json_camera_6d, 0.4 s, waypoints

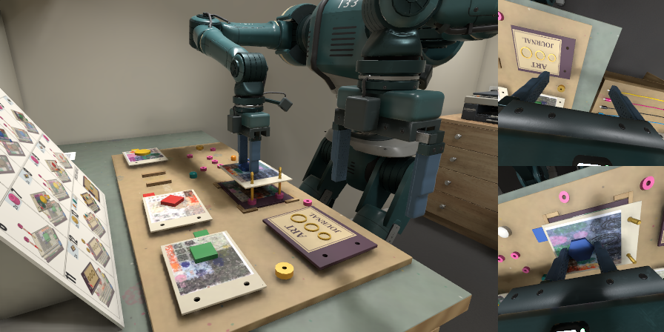R -1 -6 703, -1 95 32, 44 29 -85, 47. L 156 26 386, 0 95 32, 45 29 -85, 110. Base. Camera 1097, -1 -95 -32
{"right": {"position": [-0.001, -0.006, 0.703], "rotation": [0.899, -0.138, 0.417, 0.439, 0.293, -0.850], "gripper": 0.047}, "left": {"position": [0.156, 0.026, 0.386], "rotation": [0.894, -0.148, 0.422, 0.447, 0.288, -0.847], "gripper": 0.110}, "base": [0.000, 0.000, 0.000]}

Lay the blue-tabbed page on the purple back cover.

{"right": {"position": [-0.001, 0.026, 0.714], "rotation": [0.902, -0.137, 0.409, 0.431, 0.295, -0.853], "gripper": 0.020}, "left": {"position": [0.156, 0.026, 0.386], "rotation": [0.894, -0.149, 0.422, 0.447, 0.288, -0.847], "gripper": 0.110}, "base": [0.000, 0.000, 0.000]}
